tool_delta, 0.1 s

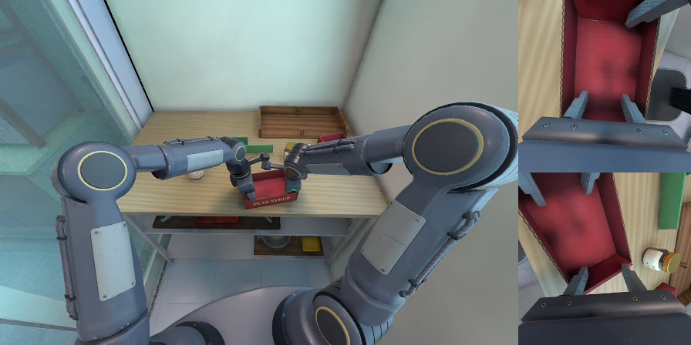R 108 559 465, 1 90 44, 4 -44 90, 63. L -26 591 437, 25 97 5, 21 0 -98, 62. Base. Camera 608, 0 74 67, 100 0 0

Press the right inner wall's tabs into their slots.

R496489519501499494499 L497501508500499500501 B500500500
